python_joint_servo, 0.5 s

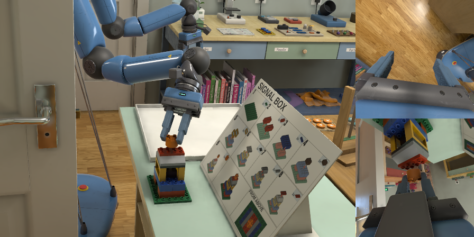R joints 26 22 88 -47 -97 -110, 465 -581 155, -22 -71 -68, 96 -29 0, 31. L joints 17 13 99 2 -104 120, 522 342 80, 14 0 -99, -68 -73 -10, 94. Torso joints 657. Base. Camera 470 -1627 673, 0 91 -41, 100 3 7
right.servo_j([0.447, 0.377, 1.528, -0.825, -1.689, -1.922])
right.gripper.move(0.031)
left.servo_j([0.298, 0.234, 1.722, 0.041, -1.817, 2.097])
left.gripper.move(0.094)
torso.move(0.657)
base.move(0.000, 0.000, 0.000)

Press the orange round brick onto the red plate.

right.servo_j([0.448, 0.372, 1.518, -0.824, -1.676, -1.913])
right.gripper.move(0.000)
